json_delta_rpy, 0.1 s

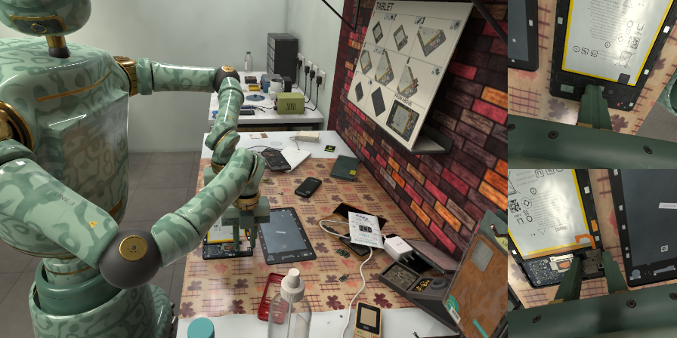R 513 -45 19, 0 -1 -100, 97 26 0, 29. L 435 98 18, 1 0 -100, -97 -25 -1, 0. Base. Camera 606 -631 553, -11 87 -48, 99 13 1

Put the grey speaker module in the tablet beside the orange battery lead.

{"right": {"grip": 0.25}}
